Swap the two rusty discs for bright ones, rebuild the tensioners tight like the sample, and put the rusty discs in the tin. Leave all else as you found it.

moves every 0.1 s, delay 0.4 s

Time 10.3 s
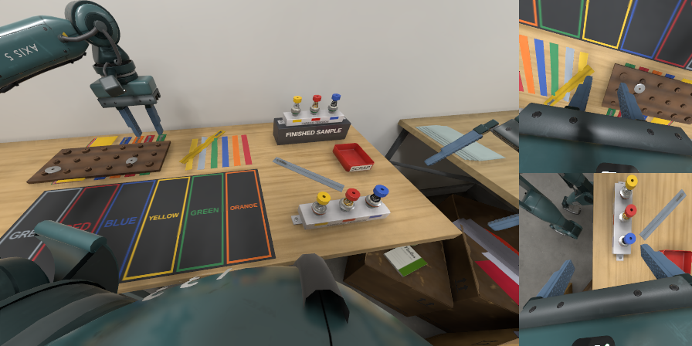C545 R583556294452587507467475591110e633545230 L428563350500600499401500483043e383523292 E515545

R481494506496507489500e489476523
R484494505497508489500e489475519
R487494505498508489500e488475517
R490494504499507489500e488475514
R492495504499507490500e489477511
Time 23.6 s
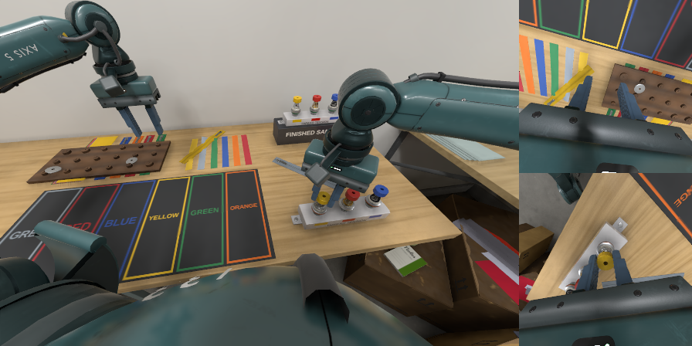C545 R535577306500600501410499544024e604525279 L428563350500600499401500483043e383523292 E515545

R499500501499448500500
R498500501499448500500
R498500501499448500500e498502502
R498500501499448500500
R498500501499448500500
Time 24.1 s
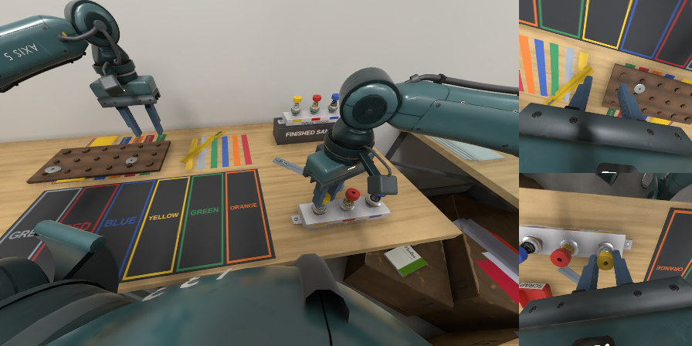C545 R536577305499600500409500459024e605528279 L428562350500600499401500483043e383523292 E515545

R498500501499447500500
R498500500499447500500
R498500500499448501500
R498500500499448501500e498501501
R498500500499448500500
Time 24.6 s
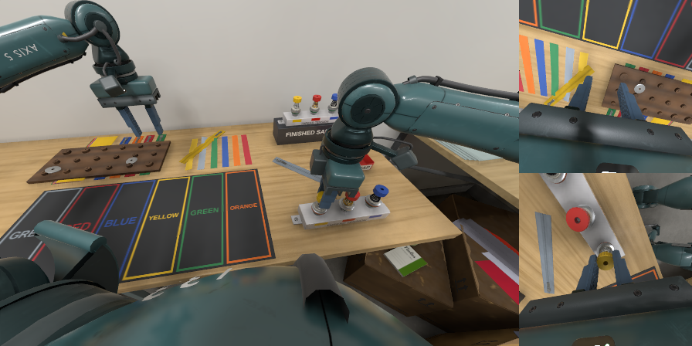C545 R536577306501600500493500400024e604531280 L428563350500600499401500483043e382523292 E515545

R498500500499448500500
R498500500498447500500
R498500499498447500500
R499500499499448500500
R499500499499448500500
